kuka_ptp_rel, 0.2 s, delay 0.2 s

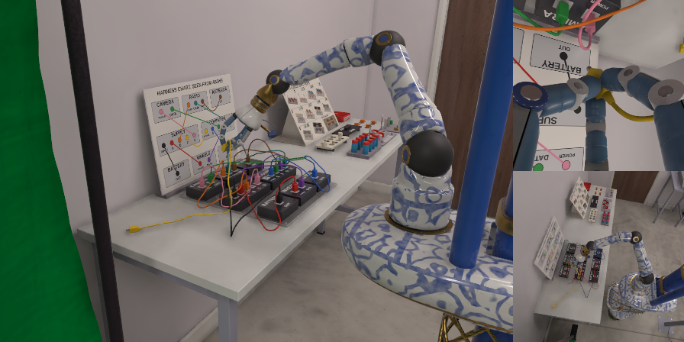R joints 55 46 60 94 -22 30 -89, 663 -40 990, 52 34 -78, -12 94 33, 6, tips 0 -7 144, 12 4 146, -13 4 146. Torso joints 510. Base. Camera -92 1018 1375, 49 -80 -34, -85 -52 0

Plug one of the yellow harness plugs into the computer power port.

PTP_REL {A1 3.14, A2 0.37, A3 -1.80, A4 -1.05, A5 3.97, A6 3.59, A7 4.53}
GRIP(0.0)
